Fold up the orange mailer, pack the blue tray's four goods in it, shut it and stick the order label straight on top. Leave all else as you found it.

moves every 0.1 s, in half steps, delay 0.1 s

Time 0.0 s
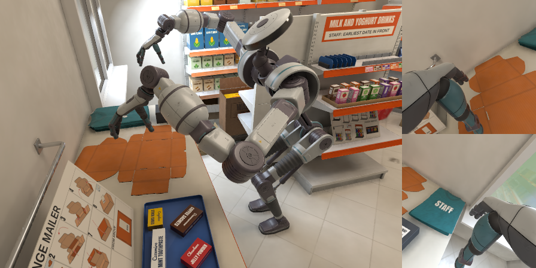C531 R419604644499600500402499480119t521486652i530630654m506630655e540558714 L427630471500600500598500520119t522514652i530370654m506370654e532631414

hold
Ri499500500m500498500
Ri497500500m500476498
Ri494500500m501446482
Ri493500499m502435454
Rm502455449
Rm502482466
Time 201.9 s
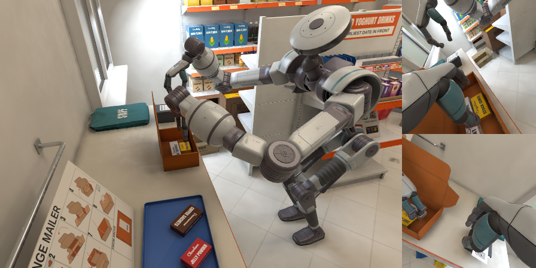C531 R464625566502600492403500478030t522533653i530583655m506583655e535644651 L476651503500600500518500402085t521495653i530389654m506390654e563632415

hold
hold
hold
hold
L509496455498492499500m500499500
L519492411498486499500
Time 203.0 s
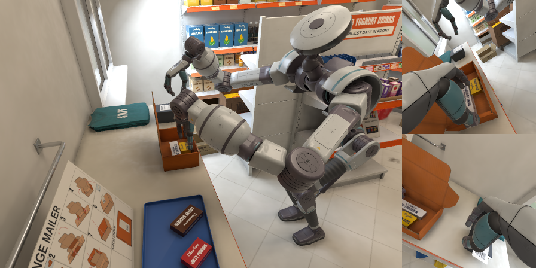C531 R464625565502600492403500478030t522533653i530583655m506583655e535644651 L481648477501600499532498405085t521495653i530389654m506389654e576629399

L522490388498482499500e561490451
L520494387499480497500e559488456
L513498387497478496500e556488461
L504502387496476498500e549490467
L495504387496474498500e543490473
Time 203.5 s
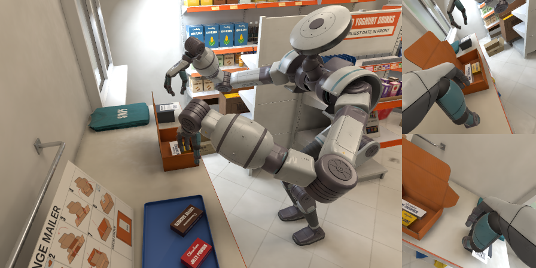C531 R464625566502600492403500478030t522533653i530583655m506583655e535644652 L486647449503600498548497412085t521495653i530389654m506389654e592627387

L490508387496472498500e539492477
L490506385496470498500e535490480
L490508387496470500500e532490481
L491506385496472500500e529490483
L492508388496472500500e523490487
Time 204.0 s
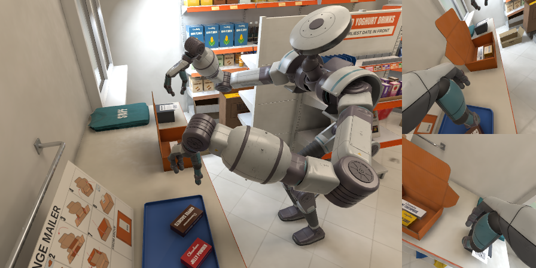C531 R464625566502600492403500478030t522533653i530583655m506583655e535644652 L484648420505600497568494427085t521495653i530389654m506389654e602625381

L494512393498474499500e523496490
L499530414497484501500e521502490
L506544436
L506534467
L504512488
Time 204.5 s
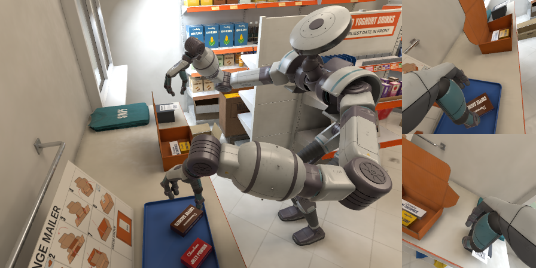C531 R464625566502600492403500478030t522533653i530583655m506583655e535644651 L484654395506600496580493440085t521495653i530389654m506389654e608625378

hold
hold
hold
hold
L496528500t500496500i500504500m500504500
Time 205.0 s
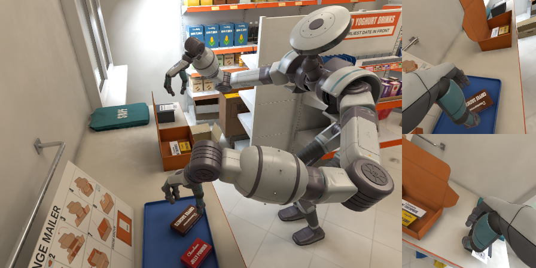C531 R464625566502600492403500478030t522533653i530583655m506583655e535644651 L484656394506600495580493440085t521495653i530389654m506389654e608625378

L496554500t500494500i500506500m500505500
L496566498t500494500i500506500m500505500
L498552499t500495500i500506500m500505500
L500544500t500495500i500506500m500505500
L500538500t500495500i500505500m500505500
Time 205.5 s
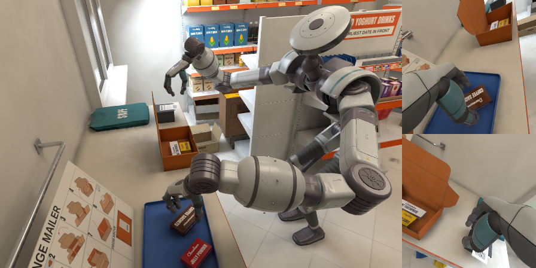C531 R464625566502600492403500478030t522533653i530583655m506583655e535644651 L484667394506600495580492440072t521488653i530396654m506395654e609630378

L500526500t500496500i500505500m500505500
Lt500496500i500505500m500505500
Lt500496500i500505500m500505500
Lt500496500i500505500m500505500
Lt500501500i500499500m500505500
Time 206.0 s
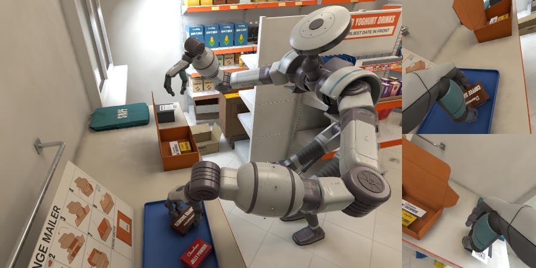C531 R464625566502600492403500478030t522533653i530583655m506583655e535644651 L484672394506600495580493440058t521482653i530405654m506403654e610632378

Li500499500m500505500
Lt500497500i500502500m500499500
Lt500492500i500505500m500499500
Lt500488499i500507499m500501499
Lt500490499
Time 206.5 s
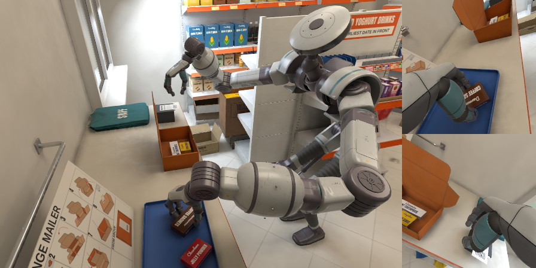C531 R464625566502600492403500478030t522533653i530583655m506583655e535644651 L484672394506600495580493440055t521481653i530406655m506405655e610632378

Lt501490499i500507499m500504499
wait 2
L500472500502498501500e499484497
L501446503502500501500
L503428520500506500500
L507438544500512500500
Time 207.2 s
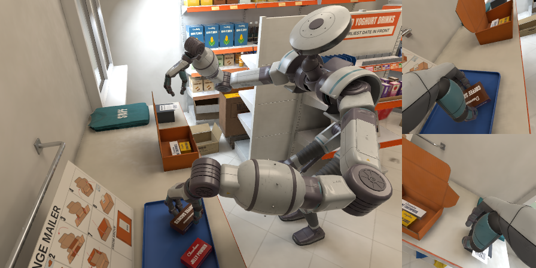C531 R464625565502600492403500478030t522533653i530583655m506583655e535644651 L484667394505600496580493440053t521480653i530407654m506406654e610629378

L507442573500520500500
L510448595501526498500e476486508
L510450608501530498500e469486511
L509452610500532500500e465490516
L499466612500530500500e454498524
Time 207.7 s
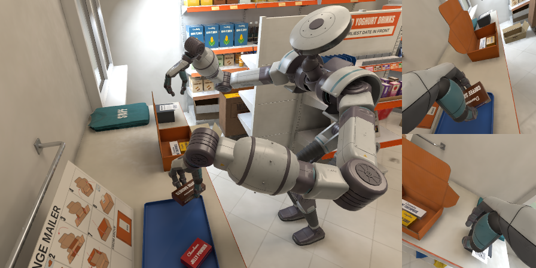C531 R464625566502600492403500478030t522533653i530583655m506583655e535644651 L486653413505600495568493427053t521480653i530407654m506406654e605626379

L486482614501526498500e443504532
L478496617501522498500e439506536
L474500617503522499500e437504540
L474498617502522501500e435504543
L475498618500522500500e432504548
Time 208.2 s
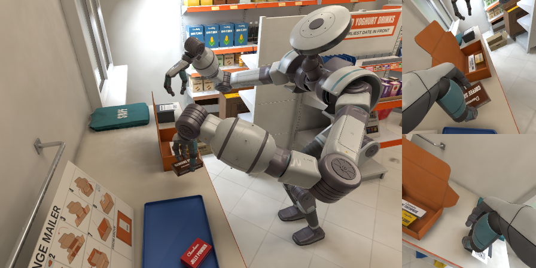C531 R464625566502600492403500478030t522533653i530583655m506583655e535644651 L482648442504600494549493413053t521480653i530407654m506406654e591626387

L475498618500522500500e432504553
L475500618500522500500e432502557
L475500615502522501500e433502560
L475500615502520501500e437500562
L476500609502518501500
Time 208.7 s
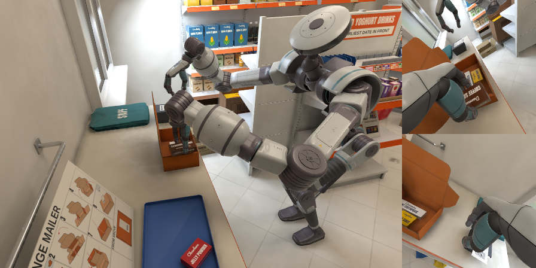C531 R464625566502600492403500478030t522533653i530583655m506583655e535644651 L476648472502600494531493405053t521480653i530407654m506406654e573627401

L477502603500514500500
L478508590500508500500
L479510579
L479512572e469500543
L479510568e470496541
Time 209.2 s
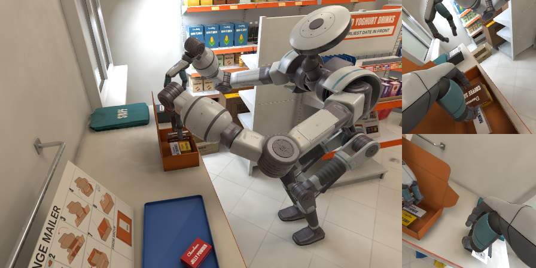C531 R464625566502600492403500478030t522533653i530583655m506583655e535644651 L470649497502600494521493402053t521480653i530407654m506406654e560627417

L486506545
hold
L500498500
hold
hold
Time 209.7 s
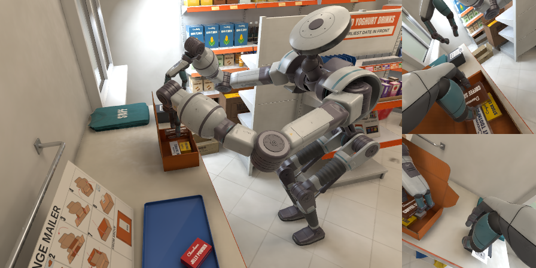C531 R464625566502600492403500478030t522533653i530583655m506583655e535644651 L467651506502600494521493403053t521480653i530407654m506406654e556627422

hold
L502520501500502500500
L504542502
L504556502
L502554501
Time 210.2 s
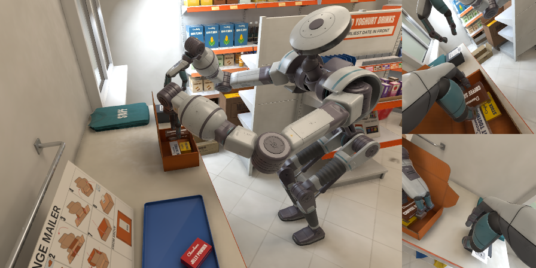C531 R464625566502600492403500478030t522533653i530583655m506583655e535644651 L468655506502600494520494402053t521480653i530407654m506406654e556629422

L500540500
L500528500
L500512500
hold
hold
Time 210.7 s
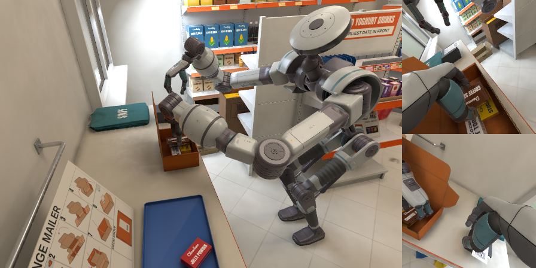C531 R464625566502600492403500478030t522533653i530583655m506583655e535644651 L468664506502600494520494402053t521480653i530407654m506406654e558634422

Lt501493500i499505500m500503500
L500498500t500498500i500502500m500501500
Lt500501500i501500500m500499500
L500496500i500499500
L502482501m500499500
L503462499t500501500i500499500m500499500e497476496
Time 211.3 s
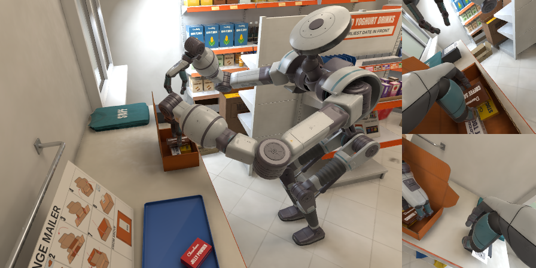C531 R464625566502600492403500478030t522533653i530583655m506583655e535644651 L468664506502600494520494402056t521482653i531405655m506405654e558634422

L502438496t500503500i500497500m500497500e496462495
L504426484500498500500t500506500i500492500m500493500
L514446446502492501500t500508500i500490500m500490500
L524474405502486501500t500510500i500489500m500489500
L529494378504482502500t500507500e566504415
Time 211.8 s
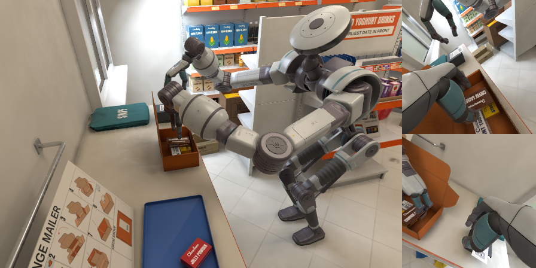C531 R464625566502600491403500478030t522533653i530583655m506583655e535644652 L469650502501600494522494403069t521487653i530397655m506397655e558627419

L531492374504482502500e572500416
L531490379504482502500e573500423
L530490380502484501500e571500431
L528492380502484501500e573502436
L529494378502484501500e573498441
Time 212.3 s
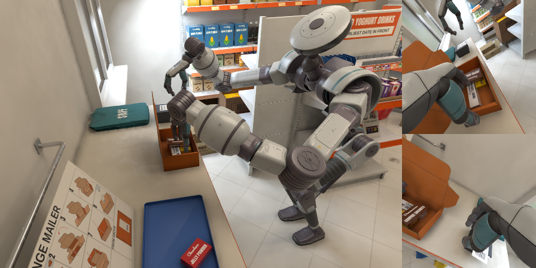C531 R464625566502600492403500478030t522533653i530583655m506583655e535644652 L477648471500600497537497407083t521494653i530391655m506390654e577628399

L526494379504482502500e573496445
L525498378503482499500e569496452
L520502378503482499500e564496459
L516504378502482501500e559496463
L514506377502482501500e558494467
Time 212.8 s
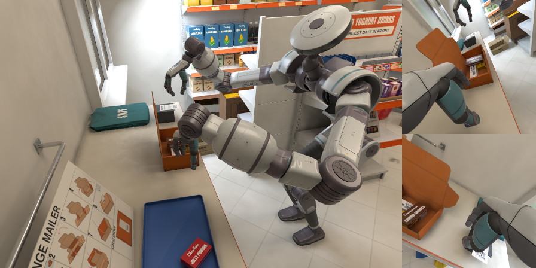C531 R464625566502600492403500478030t522533653i530583655m506583655e535644652 L483647440499600500551500414083t521494653i530391655m506390654e595628385

L514504377502482501500
L514504377503482504500
L514506377503482504500
L514506377502482501500e543494482
L514504377502482501500e538488483
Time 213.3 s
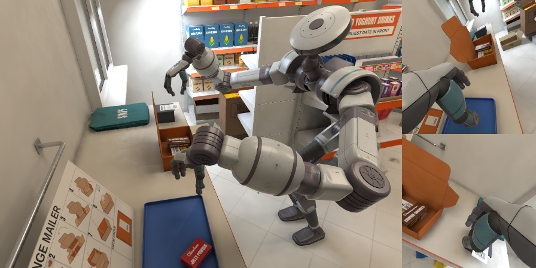C531 R464625566502600492403500478030t522533653i530583655m506583655e535644651 L487648409497600502564504423083t521494653i530391655m506390654e608627378

L514506377502482501500e531490487
L514506377501482503500e526492489
L516506378501482503500e521492490
L516508382501482503500e515492492
L514526404
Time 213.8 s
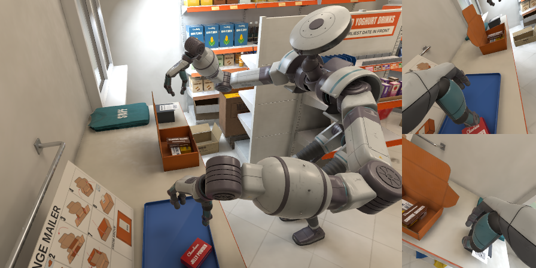C531 R464625566502600492403500478030t522533653i530583655m506583655e535644651 L490650377495600504575506435083t521494653i530391655m506390654e616625375

L512544429500496500500
L507538465
L502516487
hold
hold
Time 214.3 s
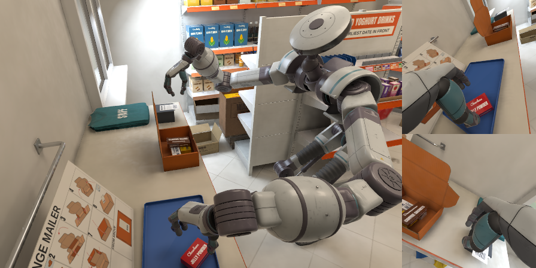C531 R464625565502600492403500478030t522533653i530583655m506583655e535644651 L492656362494600505579508439083t521494653i530391655m506390654e617626375

hold
hold
L498528499t500499500i500501500m500502500
L498554499t500495500i500504500m500505500
L498564499498498499500
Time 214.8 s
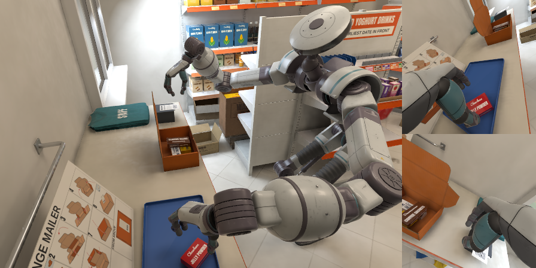C531 R464625566502600492403500478030t522533653i530583655m506583655e535644651 L492657362494600504579507439083t521494653i530391655m506390655e617627375

L498552499t500496500i500504500m500505500
L500544500t500496500i500504500m500505500
L500538500i500504500m500505500
L500524500t500496500i500504500m500505500
Lt500496500i500505500m500505500
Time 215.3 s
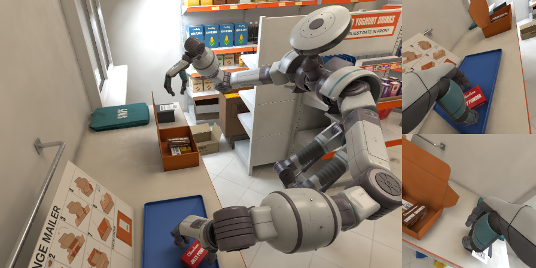C531 R464625566502600492403500478030t522533653i530583655m506583655e535644651 L492671361495600504579506439069t521488653i530397655m506399655e618632375

Lt500496500i500505500m500505500
Lt500496500i500505500m500505500
Lt500496500i500505500m500505500
Lt500496500i500506500m500505500
Lt500496500i500506500m500505500
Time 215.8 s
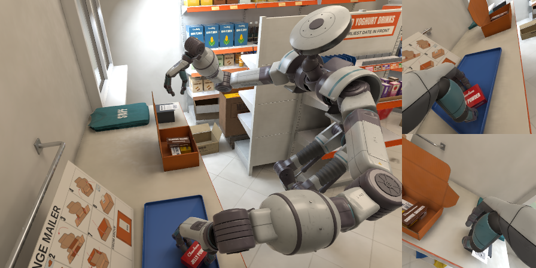C531 R464625566502600492403500478030t522533653i530583655m506583655e535644651 L492672361495600504579507439055t521482653i530405655m506407655e618632375

Lt500501500i500502500m499500500
Lt500496499i500502499m500501499
Lt501492499i500504499m500502499
Lt501489499i500505499m500503499
hold
Lt500490499i499507499m500504499
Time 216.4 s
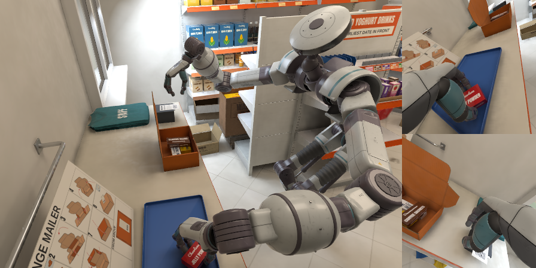C531 R464625566502600492403500478030t522533653i530583655m506583655e535644651 L492672361495600504579506439050t522480653i530409655m506409654e618632375

hold
L500496500
L500472500502502501500e499484497
L502444505502500501500
L502428526500492500500
L505432556500482500500
L504438583500472500500
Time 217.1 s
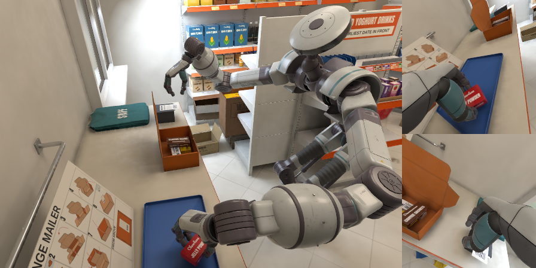C531 R464625566502600492403500478030t522533653i530583655m506583655e535644651 L492663363494600504580507441050t521480653i529409654m506409654e619629374

L505444604502464501500
L503450616502462501500e546476485
L500456619502464501500
L490470621502468501500
L480490622503474499500
